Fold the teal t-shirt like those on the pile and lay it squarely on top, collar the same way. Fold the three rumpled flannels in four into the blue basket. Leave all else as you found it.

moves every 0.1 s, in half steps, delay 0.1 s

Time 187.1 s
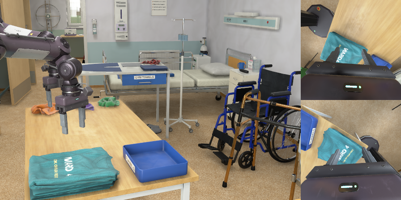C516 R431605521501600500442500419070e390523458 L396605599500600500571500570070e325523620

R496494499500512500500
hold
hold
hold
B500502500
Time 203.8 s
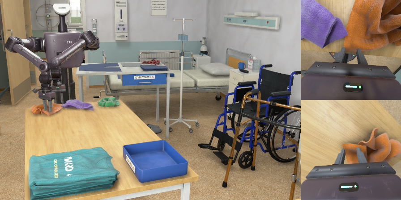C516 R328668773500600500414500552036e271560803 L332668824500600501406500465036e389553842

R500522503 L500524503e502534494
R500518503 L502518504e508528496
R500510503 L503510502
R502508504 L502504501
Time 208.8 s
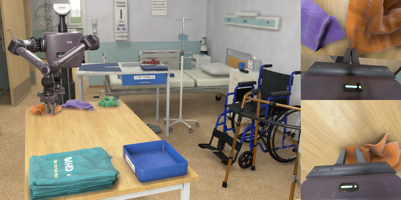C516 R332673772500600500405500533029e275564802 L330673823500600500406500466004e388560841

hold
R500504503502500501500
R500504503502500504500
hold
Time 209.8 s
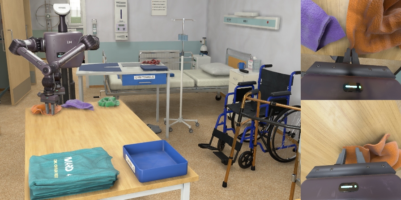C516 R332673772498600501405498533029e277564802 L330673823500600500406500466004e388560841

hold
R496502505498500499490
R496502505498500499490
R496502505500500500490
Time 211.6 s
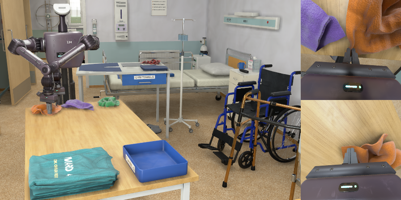C516 R331671772498600501406498533000e275563802 L330673823500600500406500466004e388560841

R508486503502514507500
R513494503504520508500
R510498503502514504500
hold
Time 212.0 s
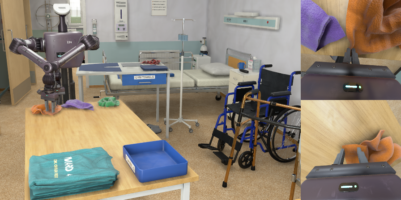C516 R332668772495600503409494541039e279563802 L330673823500600500406500466004e388560841

hold
hold
hold
R502502501
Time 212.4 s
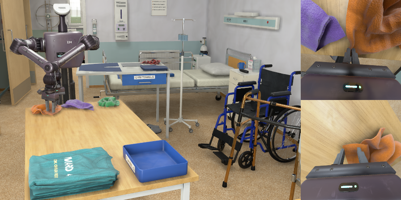C516 R333668772495600503410494543039e279563802 L330673823500600500406500466004e388560841

R502506501
R500510503
R500512503
R500512503
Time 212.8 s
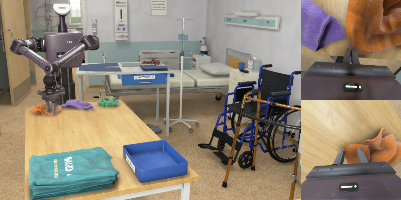C516 R333670772494600503410494543039e280564802 L330673823500600500406500466004e388560841

R500512503
R500510503
R500508503
R500506503
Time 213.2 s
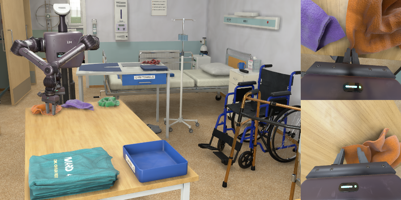C516 R333673772494600503410494543039e280566802 L330673823500600500406500466004e388560841

hold
hold
R498504503502500501490
R493504505502500501490
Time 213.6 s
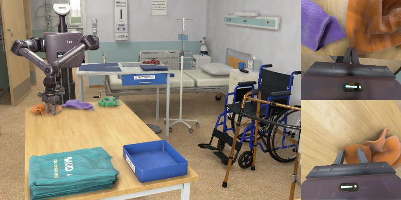C516 R333673772494600503410494543040e280566802 L330673823500600500406500466004e388560841

R492506507499500502490
R489504507
R487504510
R489504507500502500490
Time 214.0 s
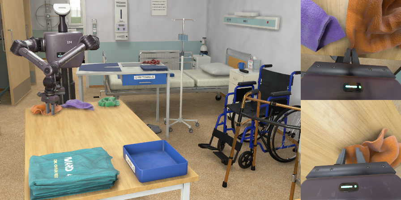C516 R331673773494600502410494543030e279566802 L330673823500600500406500466004e388560841

R489504507502502501490
R489504507502500501490
R492504507
hold
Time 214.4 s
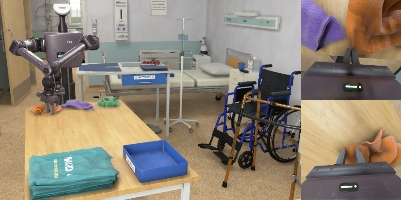C516 R330673774494600503410494543028e277565802 L330673823500600500406500466004e388560841

R498504503500500500490
R498504503500500500490
R498504503500500500490
R498504503500500500491
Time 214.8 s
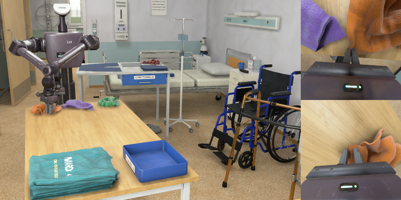C516 R329673774494600503410493543011e277565802 L330673823500600500406500466004e388560841

R500504503500500500495
R500504503500500500495
R500504503500500500495
hold
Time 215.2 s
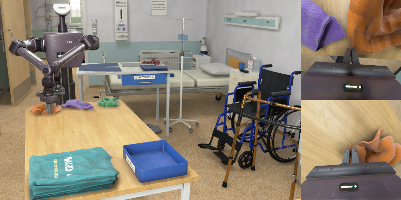C516 R329673774494600503410493543005e277565802 L330673823500600500406500466004e388560841

hold
hold
R500506503500500500490
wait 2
R497488500498496499500 L496488502500504500500
R496470499497490495500 L492468501500508500500
R492446497496488492500e466466504 L489444501500512500500
R488426496496486492500e464456507 L492428504500514500500
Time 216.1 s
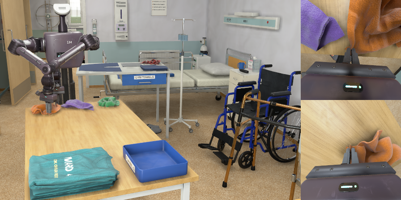C516 R329670773495600502408495540004e274563802 L329670823500600500405500469004e388558841

R485420496498486493500e467456510 L495422506500516500500
R487422495500488497500e476456511 L499422507500520500500
R488422493500490500500 L501424506500520500500
R485424493500492500500 L501424506500518500500
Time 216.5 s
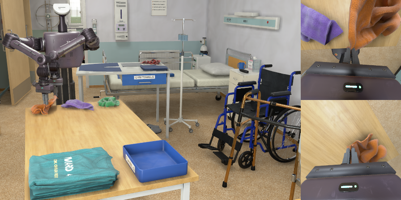C516 R326654772501600500405501531004e266553804 L328654824500600500402500481004e390547844

R485424493500494500500 L501424506500518500500
R487422495500494500500 L503424505501518498500
R492426497500498500500 L505428504501520498500
R495432496502504501500 L510432503500524500500
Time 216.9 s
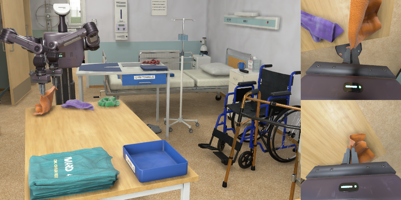C516 R322637770501600500403501526004e261545807 L328637824500600500400500495004e392537848

R495436496502506501500e512458514 L517436501502526501500e515458527
R497434498500508500500e511450519 L525436497502526501500
R497434498499510502500e512454520 L534436496500526500500
R497436498499510502500e515458520 L538436494500528500500
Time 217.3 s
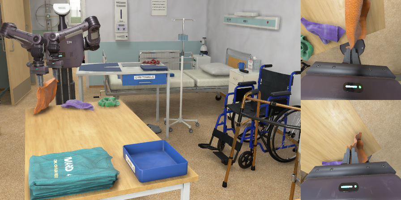C516 R321622768501600500405500530004e261536811 L331622823500600500401500513004e396527854

R497440498500510500500e515462520 L542440492500528500500
R497444498500510500500e515464520 L545446492501526498500
R500452500498514499500e512474514 L547454491500526497500
R504458501497520498500e508484509 L550460491500528497500
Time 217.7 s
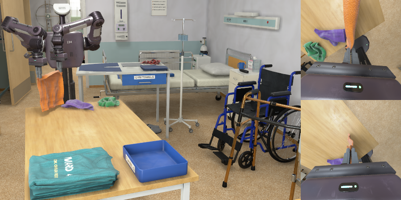C516 R320609768500600501407500537004e263527816 L340609821500600500406500534004e402519862

R510464503497524498500e510484510 L559464490498528496500
R518466506497526498500e514482511 L568466487498526496500
R524468509495526496500e514486508 L574470487499524494500
R529472512495524496500e512492504 L577474486498524493500
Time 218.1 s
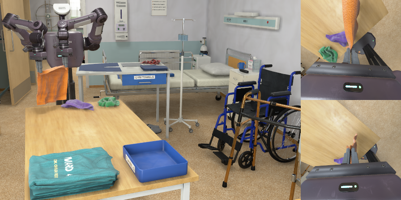C516 R323601768503600499415503552004e264523819 L352600818501600498415502552004e407514870

R530476511495524496500e516490505 L576478484498524493500
R530480511495526496500e519486508 L576480484498524493500
R529484512495528496500e518490504 L576484481497524495500
R530486513495528496500 L575488482497526495500
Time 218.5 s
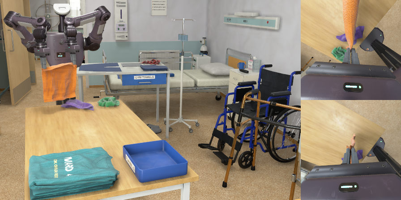C516 R329595770505600495426507567004e266520821 L368595813504600495426506567004e411511877

R530490513495528496500 L573490481495526493500
R527492514492528497500 L570492479493526492500
R528494517492526497500 L567494479493526492500
R527494521492526497500e513492505 L564494479492524494500e519508508
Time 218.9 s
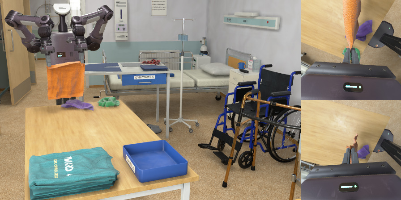C516 R336592773507599490441512580004e268519821 L383593808506599490442511580004e415510882

R526496523492528497500e516486512 L562494480492524494500e526514503
R527496524492528497500e517490508 L562496480493524492500e523514500
R522498520494522498500 L551498484495520493500e520514498
R513500515494516498500 L538500487497514495500e518516494
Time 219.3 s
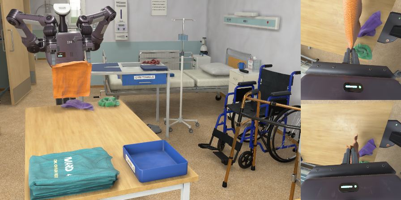C516 R343591778508598484458518589004e270517823 L396591803506598483459518589004e421512885

R505502509496512499500 L523502493498508496500e512512491
R499502504 L511502499
L506500499500500497500
hold
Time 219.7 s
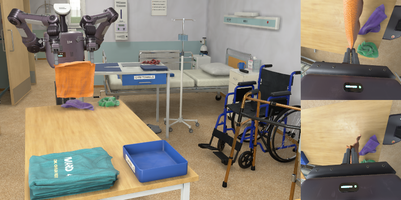C516 R346591780508598481465521591004e271516823 L401591801506598481466520592004e424514885

hold
L505502504
hold
hold
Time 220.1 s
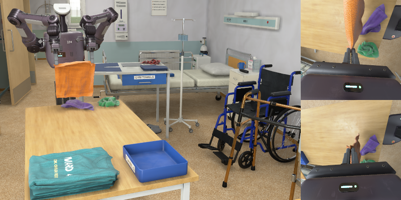C516 R346591780508598481465521591004e271516823 L401591800506598481467520592004e424514885

R494500501
hold
hold
hold
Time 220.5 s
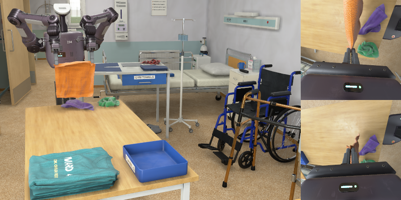C516 R346591780508598481465521591004e271516823 L401591800506598481467520592004e424514885

hold
hold
hold
hold
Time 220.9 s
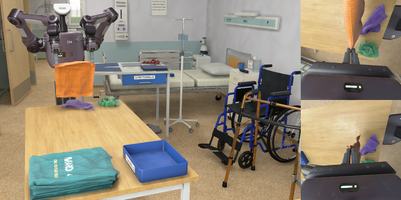C516 R346591780508598481465521591004e271516823 L401591800506598481467520592004e424514885

hold
hold
hold
hold
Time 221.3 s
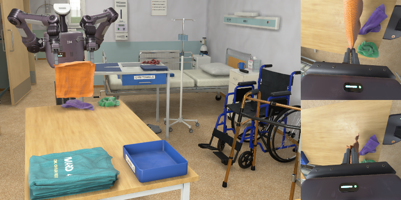C516 R346591780508598481465521591004e271516823 L401591800506598481467520592004e424514885

hold
hold
hold
hold
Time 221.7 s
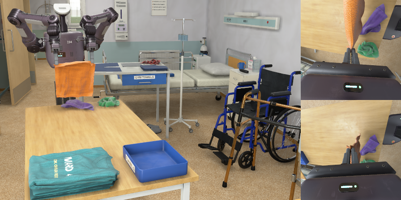C516 R346591780508598481465521591004e271516823 L401591800506598481467520592004e424514885

hold
hold
hold
hold
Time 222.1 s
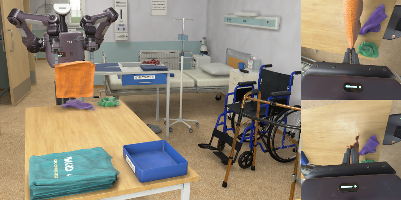C516 R346591780508598481465521591004e271516823 L401591800506598481467520592004e424514885

hold
hold
hold
hold
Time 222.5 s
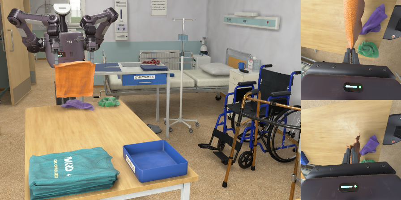C516 R346591780508598481465521591004e271516823 L401591800506598481467520592004e424514885

hold
hold
hold
hold
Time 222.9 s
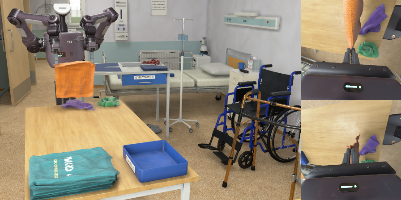C516 R346591780508598481465521591004e271516823 L401591800506598481467520592004e424514885

hold
hold
hold
hold
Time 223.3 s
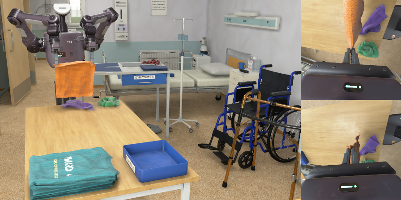C516 R346591780508598481465521591004e271516823 L401591800506598481467520592004e424514885

hold
hold
hold
hold
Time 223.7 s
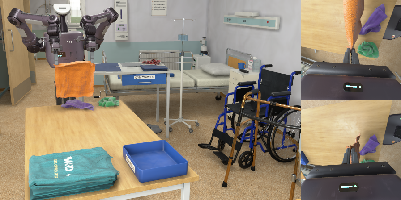C516 R346591780508598481465521591004e271516823 L401591800506598481467520592004e424514885

hold
hold
hold
hold
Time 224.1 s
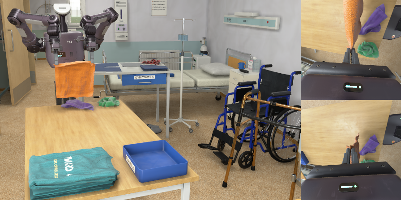C516 R346591780508598481465521591004e271516823 L401591800506598481467520592004e424514885

hold
hold
hold
B501500500
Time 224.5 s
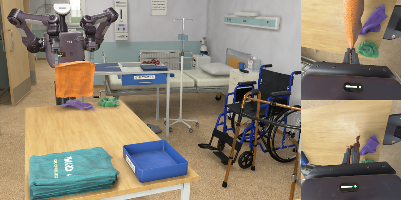C516 R346591780508598481465521591004e271516823 L401591800506598481467520592004e424514885

B506501500
B515502500
B523503500
B530504501
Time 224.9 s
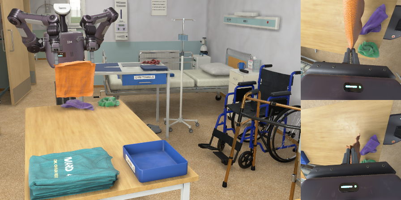C516 R347590779508598480465521591004e273516821 L401590799506598480467521592004e425514882

B536505501
B541505501
B544505500
B545505500
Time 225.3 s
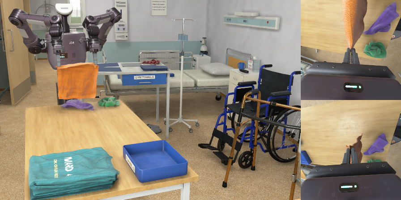C516 R355591764508598481465521591004e280516807 L409591784506598481466520592004e432514868

B544506500
B541506501
B537505501
B532504500
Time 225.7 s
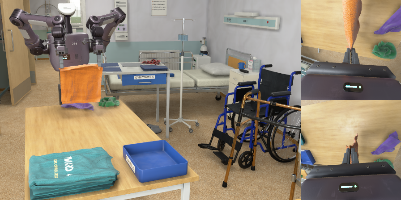C516 R364591746508598481465521591004e289516790 L419591767506598481466520592004e441514851

B526503500
B518502500
B510501500
hold
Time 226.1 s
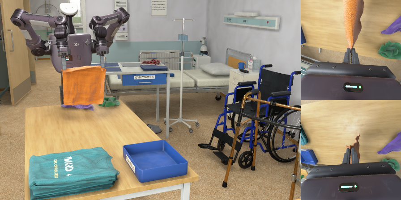C516 R370591736508598481465521591004e294516779 L424591756506598481466520592004e447514841

hold
hold
hold
hold
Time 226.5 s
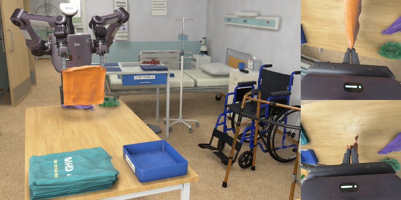C516 R370590736508598480465521591004e294516778 L424591756506598481466520592004e447514840

R501500498500500500500 L501500498500500500500
hold
hold
R495500503
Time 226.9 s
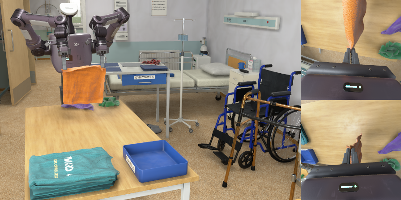C516 R370591735508598481465521591004e295516778 L424591756506598481467520592004e448514840

hold
R498502496 L502502497
R502504484497502500500 L508504486498498499500
R508506473496502499500 L514506473495498496500
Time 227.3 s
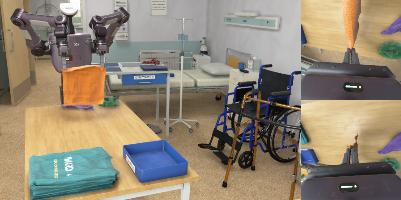C516 R370590735508598481465521591004e295516778 L424590756506598481467520592004e447514840

R514506460494500498500 L519508459494498495500
R517508450491500498500 L522508449491498495500
R519510446490502497500 L524510447491500495500e496522463
R519512446490502497500 L525510449489498494500e500526462
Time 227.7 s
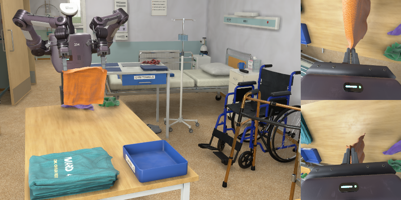C516 R374591727510597477465525590004e299518776 L427592747507597477467524591003e446515836

R519514446490502497500 L525512449489498494500
R518514448490502497500 L522512449489498494500
R515514448490502497500 L521514448489498494500e491528463
R517516450490502497500 L521516448489498494500e498536460
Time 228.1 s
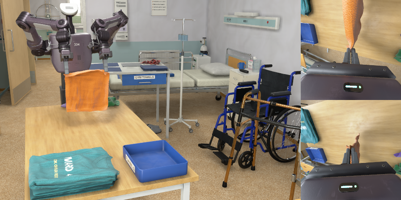C516 R379594715512595470467532589004e305521774 L432594735510595470467532589003e445519829

R516518447490500497500 L522518449489500494500
R518520448490500497500 L524518450491498495500
R517522450490502497500 L523520452491498495500
R514522450490500497500 L520522452491498495500
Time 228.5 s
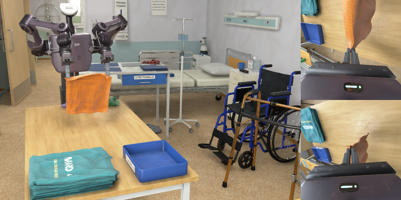C516 R383598704514592464468538587004e311525771 L437598724513592464468538587003e445525823

R513526451491500498500 L520524452491498495500e490540461
R513528454490502497500 L519528454491498495500e493546464
R515532455488500496500e523546480 L519532456489498494500
R510538465490500497500e516550477 L516538467489500494500
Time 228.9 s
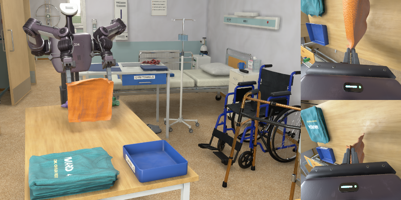C516 R387603693515589458469545584004e316531769 L441603713515590459469544584003e443532816

R501548486e507546478 L505546487
R492552507500502500500 L499550507500498500500
R486552525506500502500 L493552525504498501500
R483546535509500505500 L489546537508498503500
